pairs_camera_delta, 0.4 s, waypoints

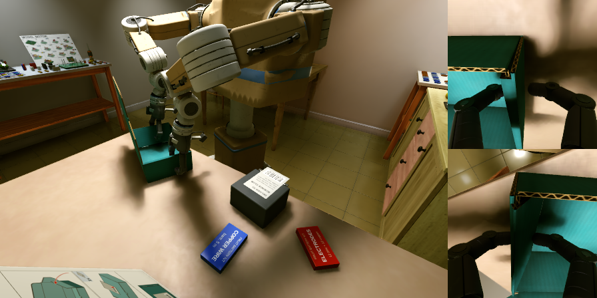R -287 -46 861, -22 89 41, 52 46 -72, 23, tips 0 -19 128, 0 20 129. L -165 69 703, -26 83 49, 50 55 -67, 14, tips 0 15 128, 0 -15 131. Base. Camera 465, 2 -84 -54

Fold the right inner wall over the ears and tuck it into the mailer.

R: position x=-1 y=+2 z=+4 rotation rx=+0.5 ry=-0.1 rz=+0.2 grip=-17 thumb thumb_x=+0 thumb_y=+4 thumb_z=-1 index index_x=+0 index_y=-8 index_z=-2 | L: position x=+0 y=+0 z=+0 rotation rx=-0.1 ry=+0.0 rz=+0.0 grip=+15 thumb thumb_x=+0 thumb_y=+8 thumb_z=+1 index index_x=+0 index_y=-7 index_z=-1 | base forward=+0 left=+0 turn_left=+0.0
